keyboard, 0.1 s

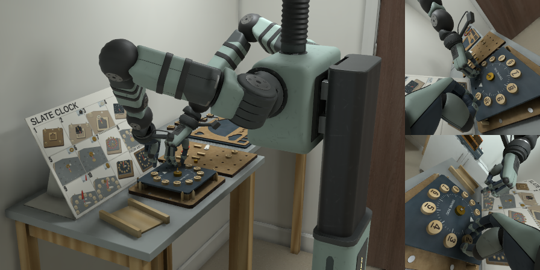R -75 688 1660, 0 100 0, -78 0 -62, 15, tips 12 24 104, 20 52 105, 5 53 105, -9 36 49. L -140 645 1542, -1 100 0, -15 0 -99, 0, tips 18 -37 67, 14 -40 105, 5 -36 62, -8 -34 55. Base. Camera 741, 0 34 94, 100 0 0

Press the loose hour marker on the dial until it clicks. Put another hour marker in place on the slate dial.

R> r1 x15
